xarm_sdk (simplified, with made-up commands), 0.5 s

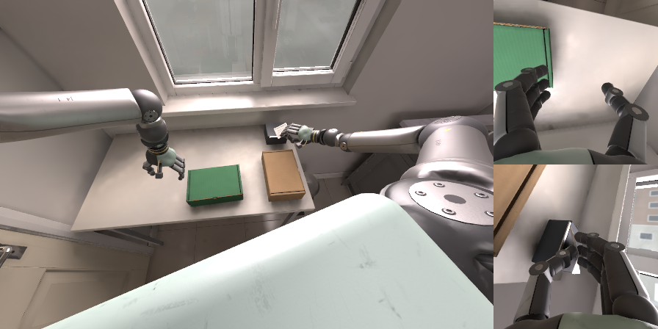R 617 -439 122, 75 50 -44, 36 24 90, 0, tips 0 -6 144, 23 7 146, 0 8 146, -23 8 146. L 543 145 200, 4 21 -98, 22 95 21, 84, tips 0 52 145, 23 -50 147, 0 -50 147, -23 -50 146. Base. Head -21 56. Camera 121 -28 759, 51 -20 -84, -36 -93 0
right.set_servo_cartesian([617.1, -439.2, 122.1, 115.9, 0.2, 123.7])
right.set_gripper_position(0)
right.move_thumb(0.0, -6.1, 143.7)
right.move_index(23.0, 7.3, 145.9)
right.move_middle(0.0, 7.7, 146.4)
right.move_ring(-23.0, 7.6, 146.0)
left.set_servo_cartesian([543.1, 145.4, 200.0, 167.7, -0.3, 166.7])
left.set_gripper_position(568)
left.move_thumb(0.0, 51.9, 145.1)
left.move_index(23.0, -50.0, 146.9)
left.move_middle(0.0, -50.0, 146.8)
left.move_ring(-23.0, -50.1, 146.3)
base.move(0.0, 0.0, 0.0)
head.move(-21.3, 56.5)

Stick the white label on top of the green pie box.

right.set_servo_cartesian([575.8, -405.1, 176.6, 114.2, -1.5, 136.6])
right.move_thumb(0.0, -0.6, 141.2)
right.move_index(23.0, 5.4, 144.4)
right.move_middle(0.0, 3.4, 144.7)
right.move_ring(-23.0, 5.0, 144.9)
left.set_servo_cartesian([543.2, 145.4, 199.8, 167.7, -0.3, 166.7])
left.set_gripper_position(573)
left.move_thumb(0.0, 52.3, 145.0)
left.move_index(23.0, -50.3, 146.9)
left.move_middle(0.0, -50.4, 146.8)
left.move_ring(-23.0, -50.5, 146.3)
base.move(0.0, 0.1, 0.0)
